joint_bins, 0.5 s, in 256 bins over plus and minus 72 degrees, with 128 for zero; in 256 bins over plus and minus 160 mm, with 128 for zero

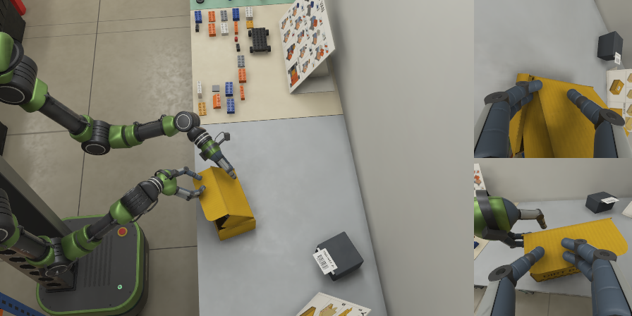R joints -21 -1 121 33 -59 78, 590 -1 990, 87 12 -47, 13 -99 0, 26, tips 0 -22 145, 12 21 146, -12 22 146. L joints -2 17 91 60 -60 105, 698 69 925, 50 -36 -79, 31 -77 55, 45, tips 0 31 145, 12 -24 145, -12 -39 147. Torso joints 590. Base. Camera 704 -714 2419, 1 49 -87, 100 -7 -3

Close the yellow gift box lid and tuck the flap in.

128 128 128 128 128 128 53 128 128 128 128 128 128 128 127 129 128 128 127 128 128 127 98 128 128 128 128 123 129 128 135 128 128 128 128 128
